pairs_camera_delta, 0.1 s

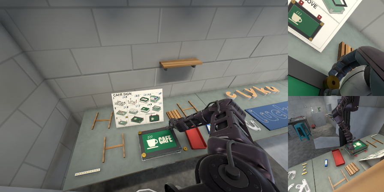R 213 243 794, 1 74 67, 3 -67 74, 19, tips 12 24 104, 20 55 105, 5 55 105, -8 33 50, -18 33 44. Base. Head -28 42. Camera 1608, 0 -74 -67

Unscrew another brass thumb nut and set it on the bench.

position x=-1 y=+0 z=-1 rotation rx=-0.1 ry=-15.2 rz=-13.0 grip=-15 thumb thumb_x=+1 thumb_y=+6 thumb_z=-1 index index_x=+0 index_y=-3 index_z=+0 middle middle_x=+0 middle_y=-3 middle_z=-1 ring ring_x=+0 ring_y=+1 ring_z=+0 little little_x=+0 little_y=+0 little_z=+0 | base forward=+0 left=+0 turn_left=+0.0
